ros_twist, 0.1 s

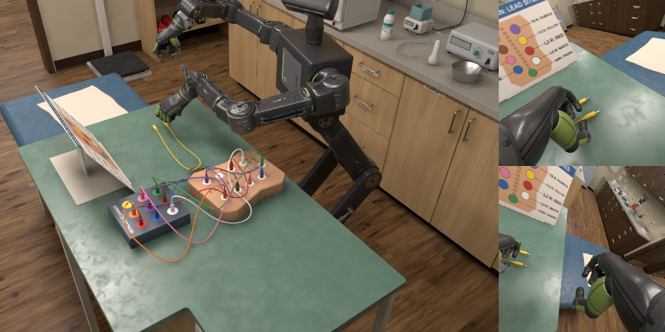R 482 -351 1108, 0 1 -100, 99 -17 0, 11, tips 18 28 106, 18 66 108, 6 43 74, -10 40 66, -21 39 59. L 529 -180 941, 1 -33 -95, -100 -7 1, 9, tips 17 -30 106, 18 -64 108, 6 -44 74, -10 -41 66, -22 -39 60. Base. Camera 799 1439 1989, -28 -73 -62, -94 34 1

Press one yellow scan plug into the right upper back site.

right_twist: {linear: {x: 0.000, y: 0.000, z: 0.000}, angular: {x: 0.00, y: 0.00, z: 0.00}}
right_gripper: {position: 0.011}
right_thumb: {thumb_x: 0.000, thumb_y: 0.000, thumb_z: 0.000}
right_index: {index_x: 0.000, index_y: 0.000, index_z: 0.000}
right_middle: {middle_x: 0.000, middle_y: 0.000, middle_z: 0.000}
right_ring: {ring_x: 0.000, ring_y: 0.000, ring_z: 0.000}
right_little: {little_x: 0.000, little_y: 0.000, little_z: 0.000}
left_twist: {linear: {x: -0.006, y: -0.005, z: -0.021}, angular: {x: 0.00, y: 0.00, z: 0.00}}
left_gripper: {position: 0.009}
left_thumb: {thumb_x: 0.000, thumb_y: 0.000, thumb_z: 0.000}
left_index: {index_x: 0.000, index_y: 0.000, index_z: 0.000}
left_middle: {middle_x: 0.000, middle_y: 0.000, middle_z: 0.000}
left_ring: {ring_x: 0.000, ring_y: 0.000, ring_z: 0.000}
left_little: {little_x: 0.000, little_y: 0.000, little_z: 0.000}
cmd_vel: {linear: {x: 0.000, y: 0.000}, angular: {z: 0.00}}
